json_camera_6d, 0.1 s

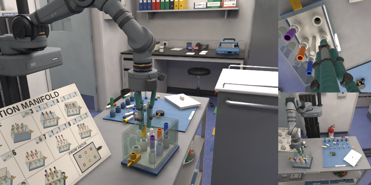R 17 114 871, 3 95 31, -99 -1 11, 21. Base. Camera 509, -3 -95 -31
{"arm": {"position": [0.017, 0.114, 0.871], "rotation": [-0.103, 0.312, -0.945, -0.994, -0.005, 0.106], "gripper": 0.021}, "base": [0.000, 0.000, 0.000]}

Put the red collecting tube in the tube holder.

{"arm": {"position": [0.013, 0.082, 0.886], "rotation": [-0.102, 0.313, -0.944, -0.994, -0.008, 0.105], "gripper": 0.032}, "base": [0.000, 0.000, 0.000]}
